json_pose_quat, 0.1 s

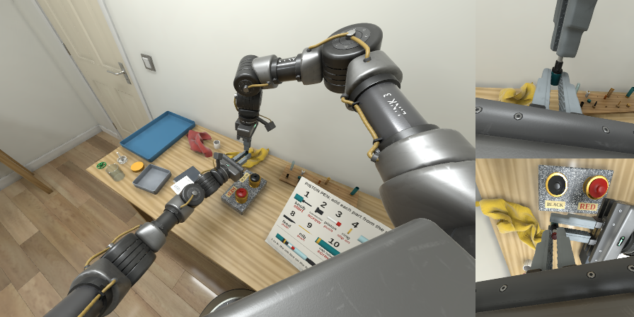R 599 -240 246, -1 0 -100, -75 66 1, 8. L 598 -238 197, 43 -90 0, -90 -43 -1, 12. Base. Head -20 48. Camera 124 -27 749, 63 -23 -74, -34 -94 0
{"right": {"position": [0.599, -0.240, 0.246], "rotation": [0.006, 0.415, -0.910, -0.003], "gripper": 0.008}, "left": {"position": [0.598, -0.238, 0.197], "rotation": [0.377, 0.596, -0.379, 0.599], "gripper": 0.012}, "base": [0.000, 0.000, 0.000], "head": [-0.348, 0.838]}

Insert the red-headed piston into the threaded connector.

{"right": {"position": [0.599, -0.239, 0.246], "rotation": [0.007, 0.415, -0.910, -0.005], "gripper": 0.000}, "left": {"position": [0.598, -0.237, 0.194], "rotation": [0.375, 0.598, -0.380, 0.597], "gripper": 0.000}}
